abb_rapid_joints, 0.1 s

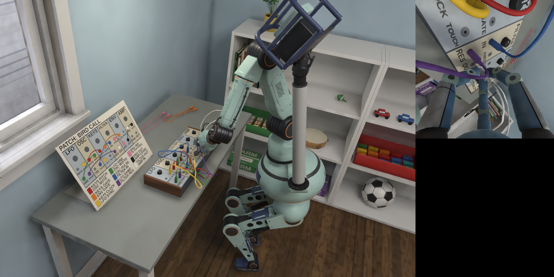R joints -39 9 135 -67 59 149, 333 61 839, 39 -59 -71, 40 -59 70, 12, tips 0 -19 148, 11 3 146, -12 3 147. Torso joints 122. Base. Camera 207 1336 1787, 6 -81 -58, -99 -12 7
MoveAbsJ [-39.4,8.8,135.4,-67.5,58.7,149.4], vmax, fine, tool0;
g_MoveTo 11.8;
Set_thumb [0.0,-18.5,148.4];
Set_index [10.8,2.8,146.4];
Set_middle [-11.6,2.8,146.5];
Set_torso [121.6];
Set_base [0.0,0.0,0.0];

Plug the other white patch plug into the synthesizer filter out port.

MoveAbsJ [-39.3,9.4,136.0,-68.2,58.2,150.7], vmax, fine, tool0;
g_MoveTo 0.0;
Set_thumb [0.0,-15.8,147.6];
Set_index [-5.0,-1.9,137.6];
Set_middle [4.4,-1.0,138.5];
Set_base [0.1,0.1,0.0];
